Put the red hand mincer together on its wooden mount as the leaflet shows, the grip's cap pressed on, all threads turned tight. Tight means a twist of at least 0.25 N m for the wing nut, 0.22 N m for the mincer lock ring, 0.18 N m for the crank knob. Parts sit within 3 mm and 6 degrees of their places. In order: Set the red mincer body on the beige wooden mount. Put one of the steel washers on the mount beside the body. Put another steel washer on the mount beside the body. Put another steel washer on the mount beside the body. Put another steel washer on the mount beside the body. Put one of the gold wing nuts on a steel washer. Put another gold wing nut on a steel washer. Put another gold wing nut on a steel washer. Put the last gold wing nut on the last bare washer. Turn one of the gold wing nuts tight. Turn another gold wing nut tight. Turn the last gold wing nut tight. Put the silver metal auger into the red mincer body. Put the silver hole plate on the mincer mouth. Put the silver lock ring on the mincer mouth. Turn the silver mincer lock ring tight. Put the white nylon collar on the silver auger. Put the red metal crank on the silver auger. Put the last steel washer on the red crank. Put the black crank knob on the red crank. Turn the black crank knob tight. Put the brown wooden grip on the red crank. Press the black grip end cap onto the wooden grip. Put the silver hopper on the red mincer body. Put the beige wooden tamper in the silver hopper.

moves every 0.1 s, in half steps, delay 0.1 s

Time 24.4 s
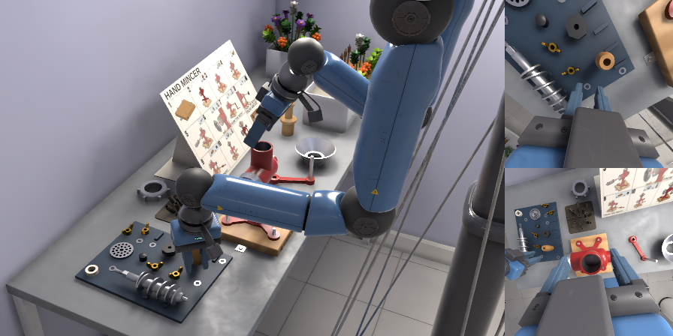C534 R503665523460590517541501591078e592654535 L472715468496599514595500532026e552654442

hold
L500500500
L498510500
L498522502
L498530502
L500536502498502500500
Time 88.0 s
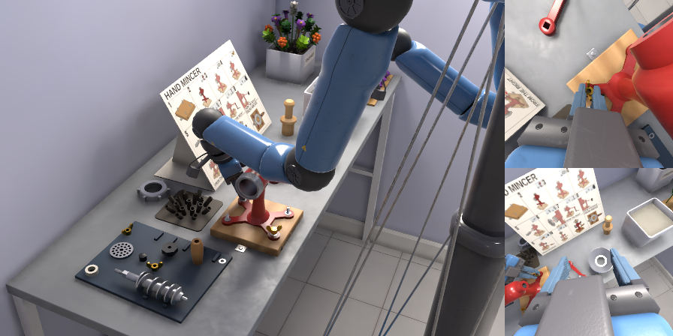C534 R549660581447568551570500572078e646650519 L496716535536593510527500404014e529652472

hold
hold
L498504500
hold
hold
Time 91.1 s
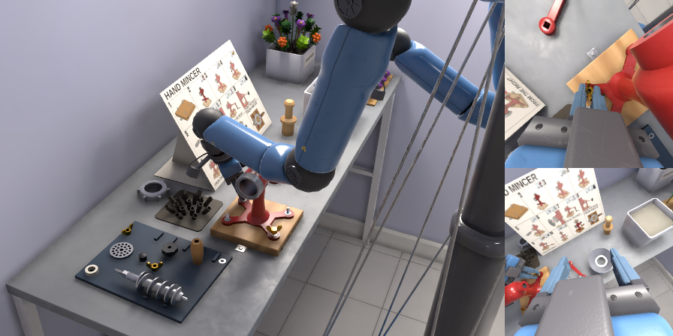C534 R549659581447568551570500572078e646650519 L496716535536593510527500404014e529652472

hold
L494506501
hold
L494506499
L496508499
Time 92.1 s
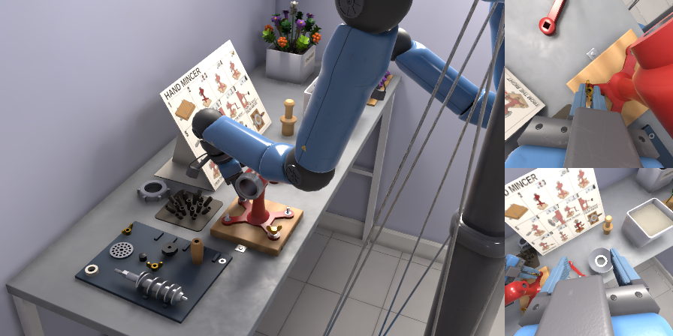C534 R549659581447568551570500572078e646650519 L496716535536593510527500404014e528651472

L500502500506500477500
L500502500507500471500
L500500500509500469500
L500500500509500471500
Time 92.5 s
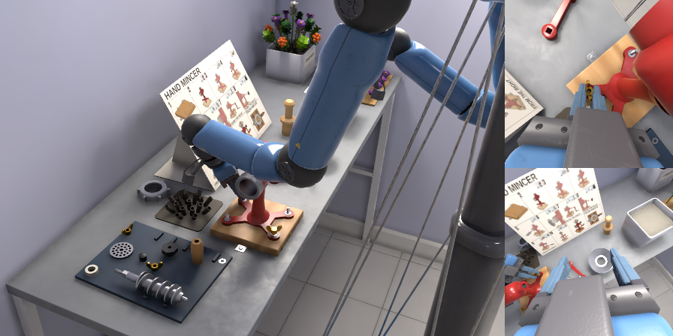C534 R549660582447568551570500572078e646650519 L496717535552584514527500404014e522650475

L502500500507500473500
L500502500505500483500
L500504502
L500506502
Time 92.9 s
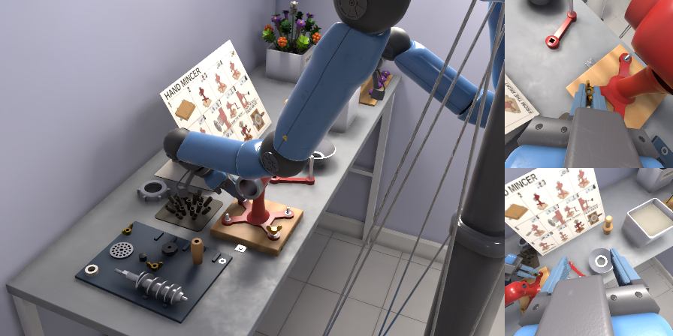C534 R549659582447568551570500572078e646650519 L496717535565574518527500404014e517647477

L502506500
L502506502
hold
hold
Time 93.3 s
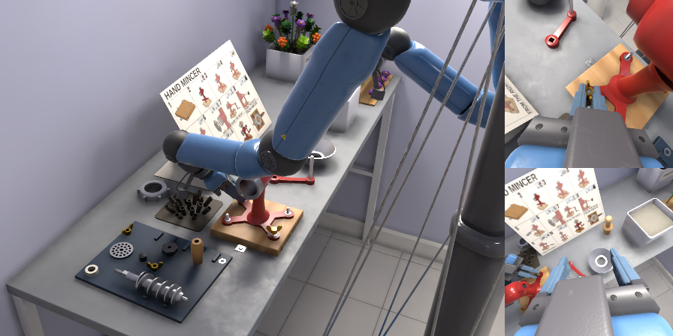C534 R549659581447568551570500572078e646649519 L496718535565574518526500404014e516647478

hold
L502504500500500502510
L502504500500500502509
hold
hold
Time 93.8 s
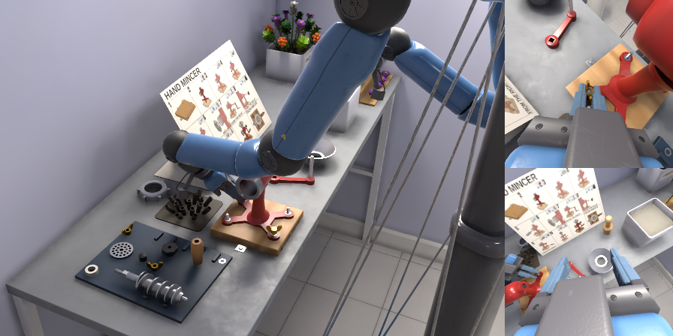C534 R549660581447568551570500572078e646650519 L496718535565574518526500403014e516647478

hold
hold
hold
hold
L500488500
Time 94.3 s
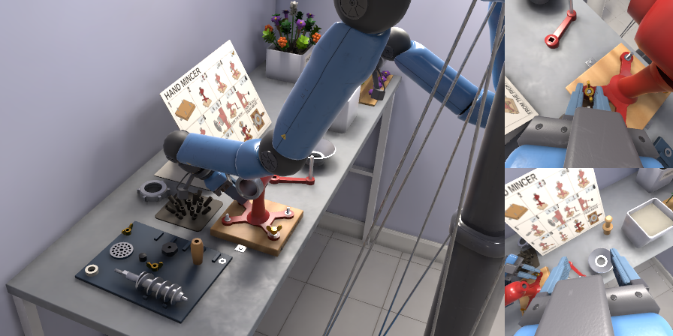C534 R549660582447568551570500572078e646650519 L496718536565574518526500404023e516647478

L500470500498498500504
L492446499494492501500
L482432497489484504500
L469434489479470507500
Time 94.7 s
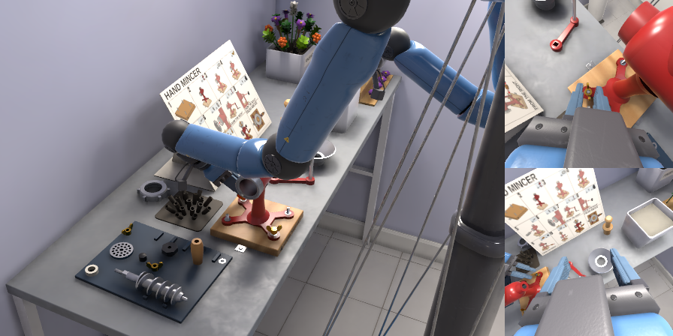C534 R549660582447568551570500572078e646650519 L494708535562576518533496406027e519648475

L461444481470456509500
L458458475470448509500
L460472473472446510500
L462480471472446510500
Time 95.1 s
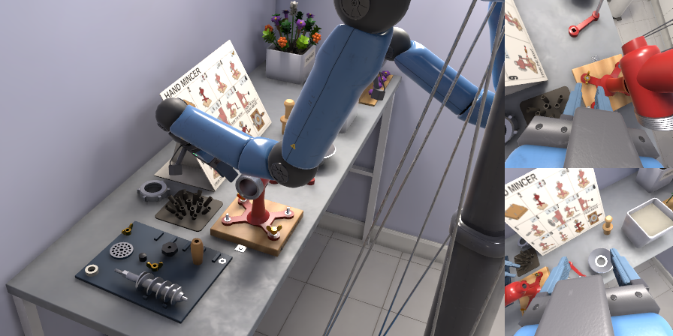C534 R549660582447568551570500572078e646650519 L485698530549585522565481427027e522650471

L463484469472444510500
L463490467476444508500
L463494467478444509500
L463494467480444509500
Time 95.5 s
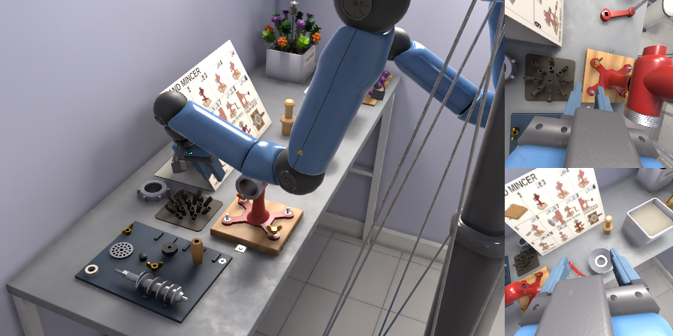C534 R549660582447568551570500572078e646650519 L477695523533592523591476466027e524651467

L463498465482442509500
L464500462484440510500
L464500462484442510500
L466502460487442508500
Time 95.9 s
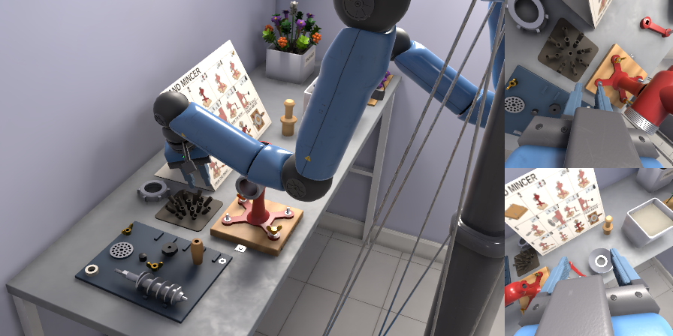C534 R549660582447568551570500572078e646650519 L469695516518596522598480506027e527652465

L466504460488440510500
L466506458490440511500
L465506456492440511500
L465508452492440511500
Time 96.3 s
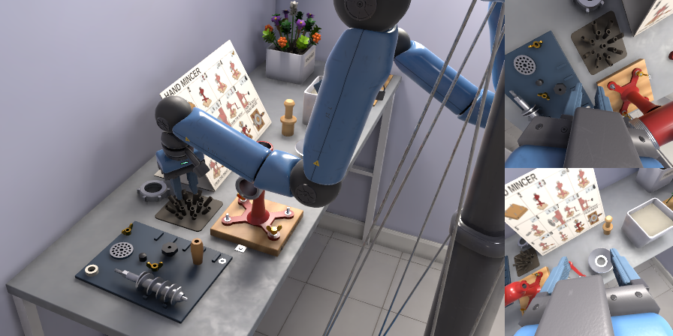C534 R549660582447568551570500572078e646650519 L461696505499598518582490556027e532653461

L467510452494440513500
L468514450496440513500
L470516448498440514500
L471520444499440516500
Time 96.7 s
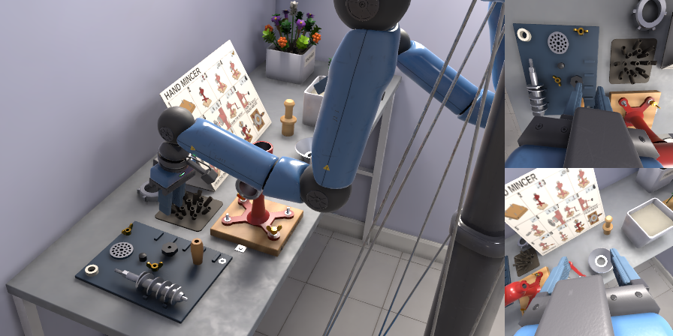C534 R549660582447568551570500572078e646650519 L454699496485598511554498584027e535654459

L473526443499442518500
L477536443501444518500
L480544448503448519500
L489546458504460515500
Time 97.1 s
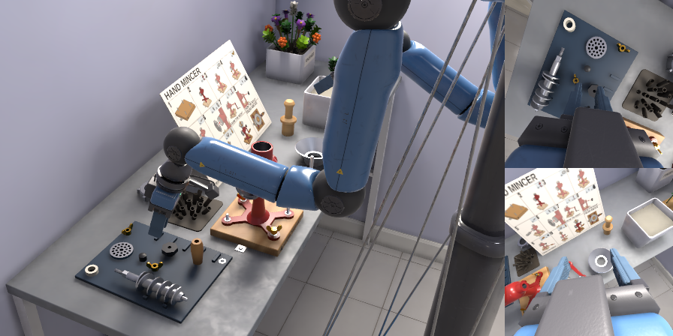C534 R549660582447568551570500572078e646650519 L448707482467595501508502600027e543654455

L495542469502472511500
L499528482501484506500
L499514492501494504500
L500506498
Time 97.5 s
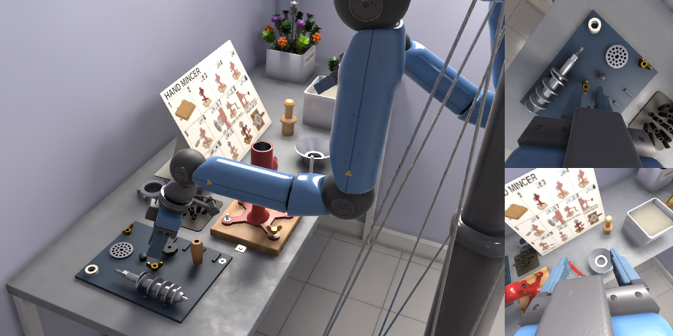C534 R549660582447568551570500572078e646650519 L447713477462593497493500600027e545654454

hold
hold
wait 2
L500510498500498500500
L501522496
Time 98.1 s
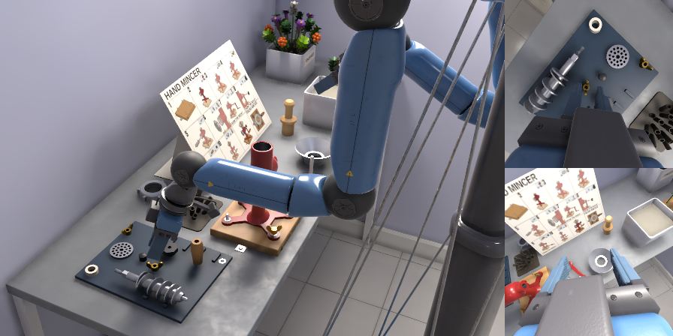C534 R549660582447568551570500572078e646650519 L447715477462593497493500600027e546654454

L499530496500498500500
L499534496500498498500
L500532498
L500526500
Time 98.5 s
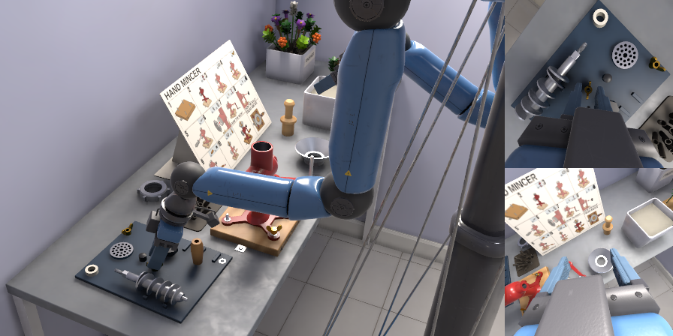C534 R549660582447568551570500572078e646650519 L447721476463593497492500600027e545654455

L500516500
L500506500
L502502500
hold
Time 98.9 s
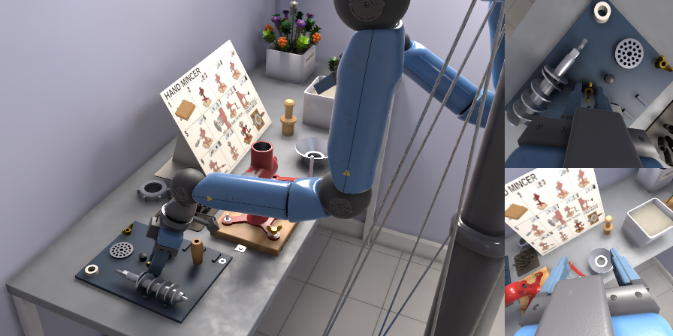C534 R549660582447568551570500572078e646650519 L447724476463593497492500600027e544654455

L500500500500498500473
L500500500
L500500500500500500500
hold
hold
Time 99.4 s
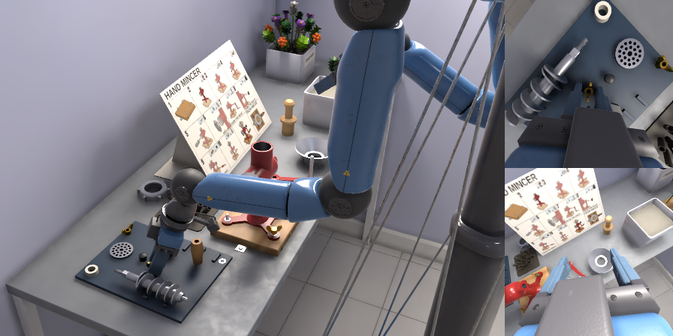C534 R549660582447568551570500572078e646650519 L447724476463593496491500600023e544654455

hold
hold
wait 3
L500486500
L500468498
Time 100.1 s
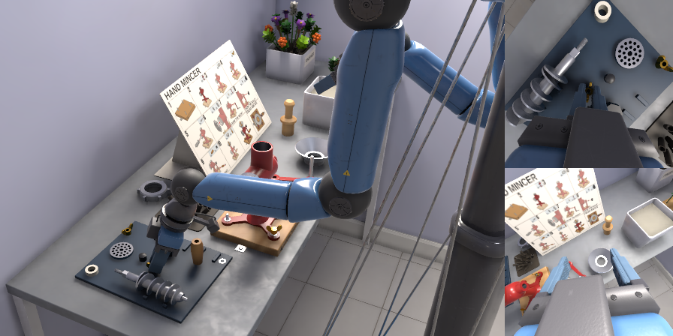C534 R549660582447568551570500572078e646650519 L447724476463593496491500600015e544654455

L504446490
L510428479
L522416463500498498500
L538412454501498496500
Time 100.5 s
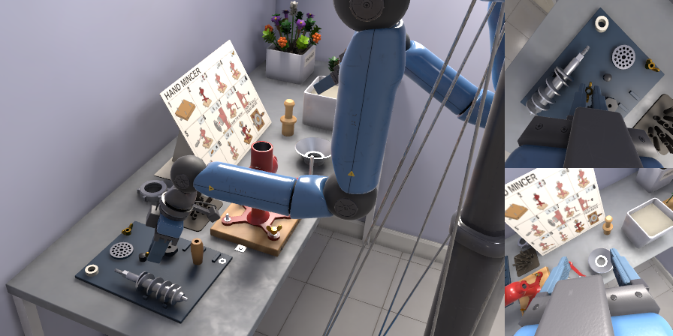C534 R549660582447568551570500572078e646650519 L448713474463593497491500600015e547654454

L556412471501502494500
L568416495501506494500
L578422521499510494500
L582432542499514494500
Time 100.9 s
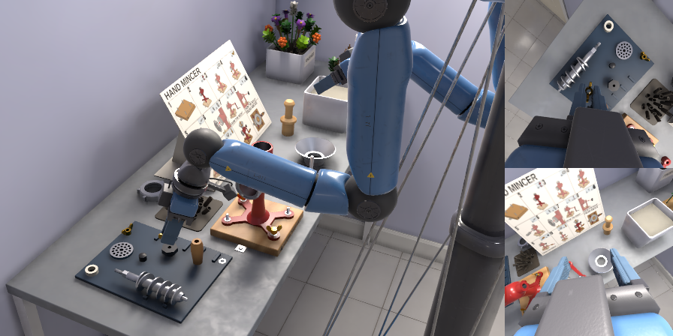C534 R549660581447568551570500572078e646650519 L462691469466594498493499600015e559653451

L584442553499516492500
L588450557499516492500
L591458560499516494500
L593466562499518494500
